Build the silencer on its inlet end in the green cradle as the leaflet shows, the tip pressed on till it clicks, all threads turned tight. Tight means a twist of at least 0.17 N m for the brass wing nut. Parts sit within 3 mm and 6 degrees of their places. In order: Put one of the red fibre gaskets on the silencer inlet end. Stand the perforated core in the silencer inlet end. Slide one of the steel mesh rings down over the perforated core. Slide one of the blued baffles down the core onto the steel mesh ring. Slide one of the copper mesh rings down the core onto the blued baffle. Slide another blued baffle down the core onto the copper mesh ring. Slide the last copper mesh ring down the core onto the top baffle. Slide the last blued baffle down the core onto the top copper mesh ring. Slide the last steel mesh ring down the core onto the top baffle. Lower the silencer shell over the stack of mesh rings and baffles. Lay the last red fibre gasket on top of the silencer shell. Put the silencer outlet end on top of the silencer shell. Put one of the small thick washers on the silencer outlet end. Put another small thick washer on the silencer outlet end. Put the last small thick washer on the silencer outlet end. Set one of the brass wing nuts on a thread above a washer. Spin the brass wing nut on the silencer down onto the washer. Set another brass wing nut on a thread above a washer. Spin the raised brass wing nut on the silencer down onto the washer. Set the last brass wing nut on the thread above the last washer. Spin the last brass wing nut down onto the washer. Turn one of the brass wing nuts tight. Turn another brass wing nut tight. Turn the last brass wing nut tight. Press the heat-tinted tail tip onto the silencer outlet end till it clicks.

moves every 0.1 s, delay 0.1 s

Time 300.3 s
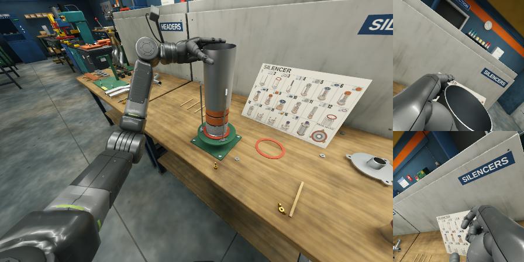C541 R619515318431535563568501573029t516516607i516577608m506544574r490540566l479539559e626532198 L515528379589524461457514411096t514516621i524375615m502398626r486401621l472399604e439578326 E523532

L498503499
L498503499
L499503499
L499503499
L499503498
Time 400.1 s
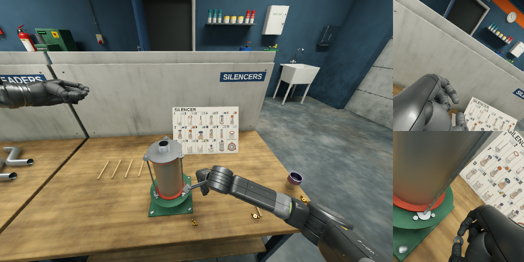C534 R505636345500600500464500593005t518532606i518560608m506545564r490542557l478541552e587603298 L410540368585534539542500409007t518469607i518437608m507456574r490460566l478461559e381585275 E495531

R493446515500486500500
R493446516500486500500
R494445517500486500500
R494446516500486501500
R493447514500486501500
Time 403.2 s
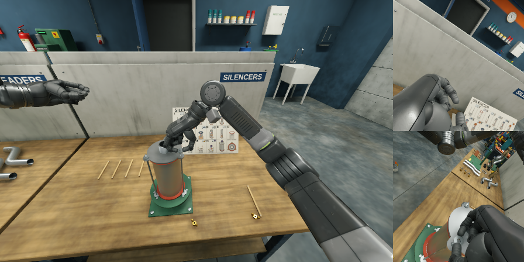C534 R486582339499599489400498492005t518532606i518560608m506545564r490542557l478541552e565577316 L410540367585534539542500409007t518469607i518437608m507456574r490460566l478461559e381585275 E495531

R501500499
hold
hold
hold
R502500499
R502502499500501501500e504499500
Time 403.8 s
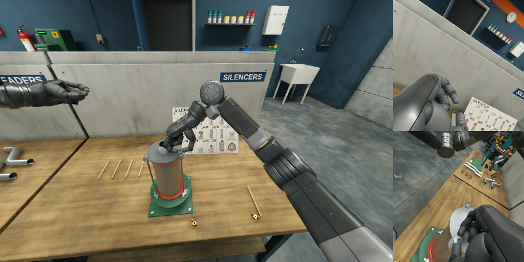C534 R486582339499599484400498492005t518532606i518560608m506545564r490542557l478541552e564577316 L410540367585534539541500409007t518469607i518437608m507456574r490460566l478461559e381585275 E495531

R502503499e504501500
R502504499
R501505499
R501504499
R501505499
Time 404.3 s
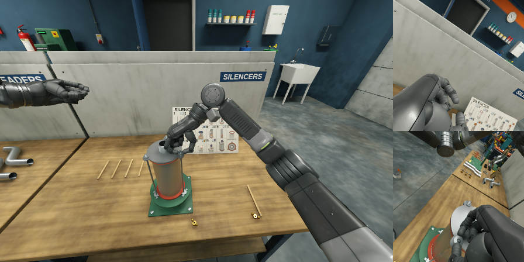C534 R486584339498599484400497493005t518532606i518560608m506545564r490542557l478541552e566578316 L410540367585534539541500409007t518469607i518437608m507456574r490460566l478461559e381585275 E495531

R501505499
R501504499
hold
hold
R501499499
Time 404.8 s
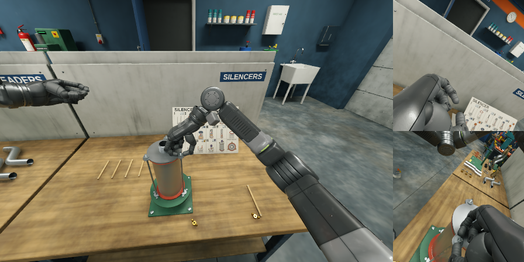C534 R486586339498599484400497493005t518532607i518560608m506545564r490542557l478541552e566579316 L410540367585534539541500409007t518469607i518437608m507456574r490460566l478461559e381585275 E495531

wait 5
Rt499501499i500497498
Rt500501500i500499500
Rt500499500i500501500
Rt500498500i500502500
Rt500497501i500503500
Rt500496500i499506500m500499504r500500502l500500502
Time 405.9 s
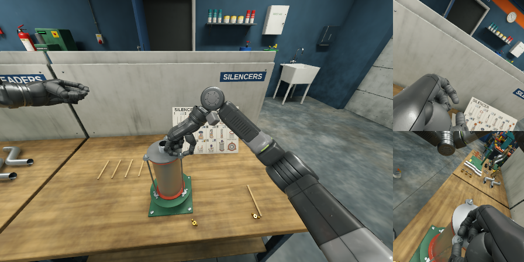C534 R486586339498599484400497493007t518530607i518561608m506545564r490542557l478541552e566579316 L410540367585534539541500409007t518469607i518437608m507456574r490460566l478461559e381585275 E495531

Rm500500506r500500504l500500503
Rm500499505
Rm500500505r500500503l501498503
Rl501498503
Rm500500503r500500502
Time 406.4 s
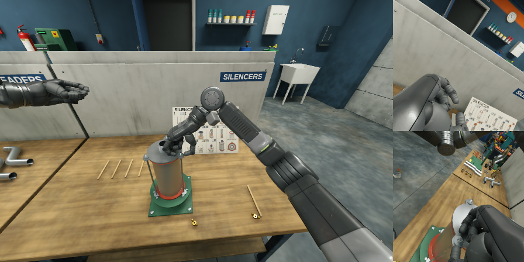C534 R486586339498599484400497493013t518527607i517567608m506543572r490542562l478540556e566579316 L410540367585534539541500409007t518469607i518437608m507456574r490460566l478461559e381585275 E495531

Rr500500502l500499502
Rl500500502
Rm500500501r500500502
hold
R501498499r500499501
R501491499r500499501
R501482499
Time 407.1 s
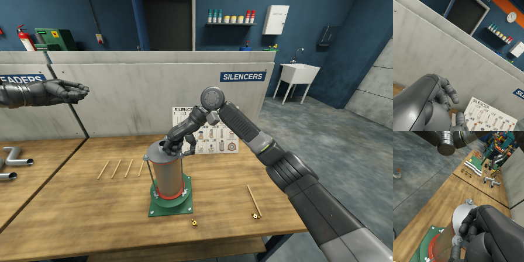C534 R486586339498599484400497493013t518527607i517567608m506543574r490541565l478539559e566579316 L410540367585534539541500409007t518469607i518437608m507456574r490460566l478461559e381585275 E495531

R501472499
R501466499
R501468498
R501476499
R502487499
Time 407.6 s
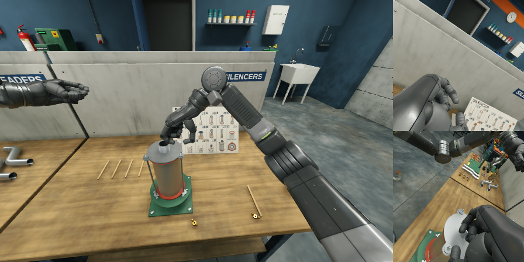C534 R486571339498599484400497493013t518527607i517567608m506543574r490540566l479539559e563570318 L410540367585534539542500409007t518469607i518437608m507456574r490460566l478461559e381585275 E495531

R501494499
hold
R501499499
hold
Rt500500501i500501502
Rt500495508i500507510m499501510
Rt501482516i500522517m498511532
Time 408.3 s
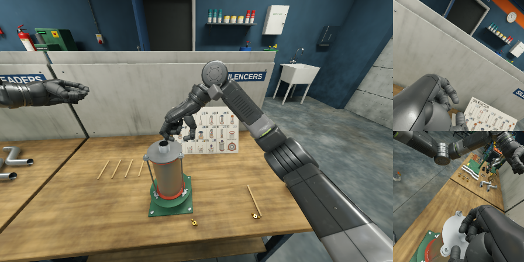C534 R486570339498599484400497493014t518527607i517568610m506543575r490540566l479539559e562569318 L410540367586534539541500409007t518469607i518437608m507456574r490460566l478461559e381585275 E495531

Rt500471516i502532513m499540547
Rt498469508i506528505m500553538
Ri506514499m502543517
Rt497490498i504505499m502527502
Rm501513499
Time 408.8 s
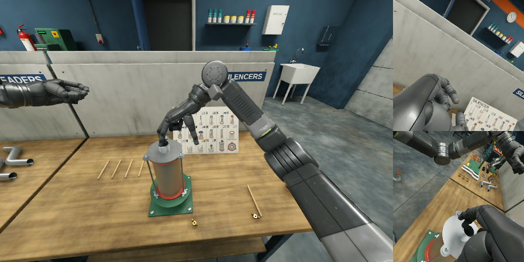C534 R486570339498599484400497493095t516490624i522604624m506596626r490540566l479539559e562569318 L410540367585534539541500409007t518469607i518437608m507456574r490460566l478461559e381585275 E495531

Ri501501500
Rt500499500
R504499497500502500500t500504501i500491501m500495500
R509498494500505499500t500510501i500488501m500489500
R515496490500508499500t500513501i500489500m500488500
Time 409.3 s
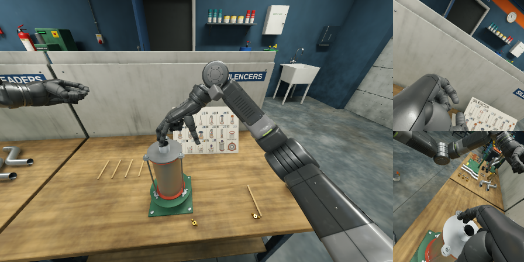C534 R487570339498599484400498494096t515490623i523600626m506603625r490540566l479539559e563569318 L410540367586534539541500409007t518469607i518437608m507456574r490460566l478461559e381585275 E495531

R522494485500512499500t500512501i500489500m500488500
R527493482500515499500i500488500m500488500
R531493479500517499500i500488500m500488500
R532493478500518499500t500502498i500488500m500488500
R532493478499519499500t500507499i500488500m500488500
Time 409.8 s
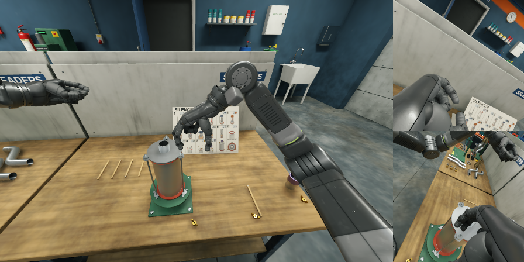C534 R500567329496599485403500523060t515505625i523579625m506581625r490540566l479539559e580571314 L410540367586534539541500409007t518469607i518437608m507456574r490460566l478461559e381585275 E495531

R532494479499519498500t500509500i500489500m500488500
R533496480499519498500t500511500i500495500m500495500
R532498483500519498500t500511500i500497500m500495500
R532500486500519499500t500511500
R532503488499518499500t500501500i500498500
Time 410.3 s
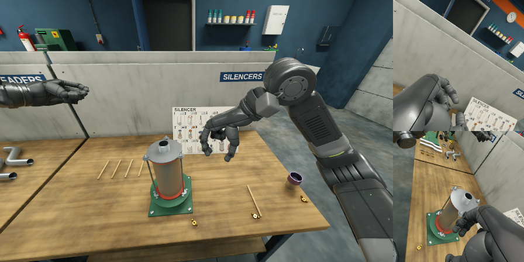C534 R516566320494599487417502555033t515520625i523568625m506569626r490540566l479539559e597570306 L409540367586534539541500409007t518469607i518437608m507456574r490460566l478461559e381585275 E495531

R532506490499519498500t500505499i500496499m500496499r500500498l500500499
R531508493500519498500t500504500i501500500m500500499r499500500l500500501
R530511496500519498500t500505500i500499500m500499500l501500500
R530514498499518498500t500501500i500502500m500502500r500500501l501500501
R530516500500518498500t500501500i500501500
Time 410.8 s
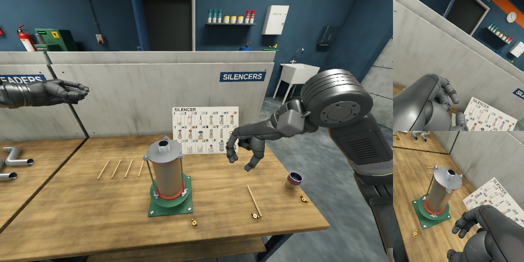C534 R530570317492599488438504578026t515525625i524567625m506567625r490540566l479539559e609571297 L409540368586534539541500409007t518469607i518437608m507456574r490460566l478461559e381585275 E495531

R531519502500519498500m500501500
R530521504500519499500
R530522506500519499500
R529521506500519498500
R529521506500519498500
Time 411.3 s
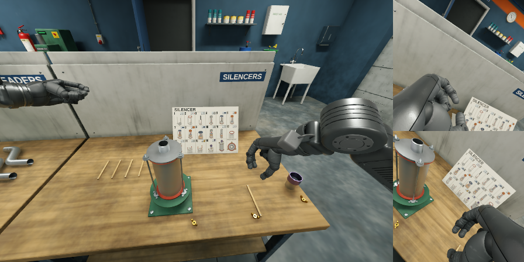C534 R546581320491599491468506595027t515526624i524568625m506568625r490540566l479539560e622572281 L409540368585534539541500409007t518469607i518437608m507456574r490460566l478461559e381585276 E495531

R529522506500518498500
R530523506500519498500
R529522506500519498500
R529522506500519498500
R529522506500519498500
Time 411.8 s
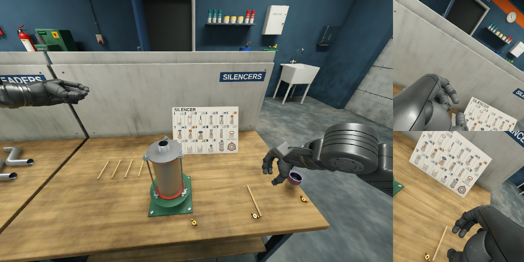C534 R561593323492599493502507600027t515526624i524568625m506568625r490540566l479539560e630571267 L409540368585534539541500409007t518469607i518437608m507456574r490460566l478461559e381585276 E495531

R529522506500519499500
R529522506500519499500
R529522506500519498500
R529522506500519498500
R529522506501519498500
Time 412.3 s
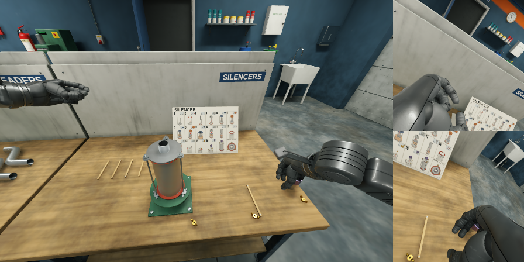C534 R576605327492600496536507593027t515526624i524568625m506568625r490540566l479539560e633567257 L409540368585534539541500409007t518469607i518437608m507456574r490460566l478461559e381585276 E495531

R529523506500519498500
R529523507500519498500
R528522507500519498500
R528521506500519498500
R528522506500519498500
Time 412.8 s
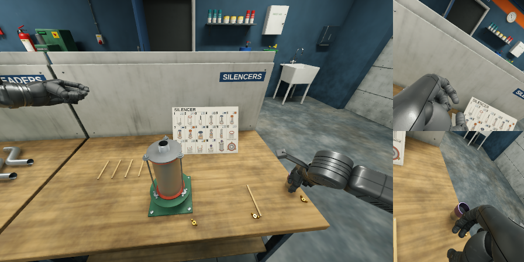C534 R593619331494600498568505573027t515526624i524568625m506568625r490540566l479539560e633568255 L409540368585534539542500409007t518469607i518437608m507456574r490460566l478461559e381585276 E495531

R528522507500519498500
R529523506500519498500
R528522506500519498500
R529522506500519498500e496509508
R528522507500519498500
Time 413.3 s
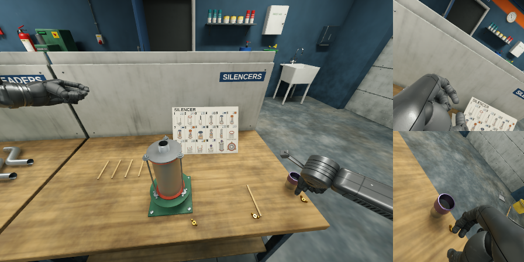C534 R607630334497600499587503548027t515526624i524568625m506568625r490540566l479539560e632572257 L409540368585534539542500409007t518469607i518437608m507456574r490460566l478461559e381585276 E495531

R529521507501519498500
R527521506500518498500
R525519505500516498500
R520516504500513499500
R516511503500511499500
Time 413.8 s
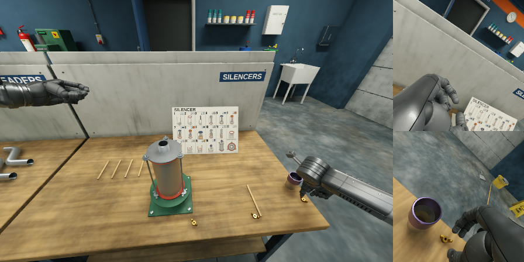C534 R622642337499600500599501517027t515526624i524568625m506568625r490540566l479539560e629580262 L409540368585534539542500409007t518469607i518437608m507456574r490460566l478461559e381585275 E495531

R510506502500507499500
hold
R501500499
R500499499
hold
hold
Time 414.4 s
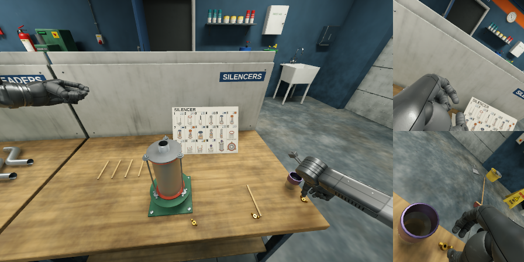C534 R625644338500600500599500511027t515526624i524568625m506568625r490540566l479539560e628581263 L409540368585534539541500409007t518469607i518437608m507456574r490460566l478461559e381585275 E495531

hold
hold
R498499500
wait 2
R500498499
hold
R500499499
R500505499
R500511499501500500500
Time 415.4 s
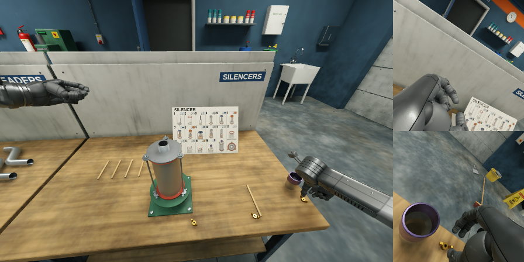C534 R624644338500600500599500511027t515526624i524568625m506568625r490540566l479539560e628582263 L409540368585534539541500409007t518469607i518437608m507456574r490460566l478461559e381585275 E495531

R500516499
R499518499
R499517499
R500513499
R500507499
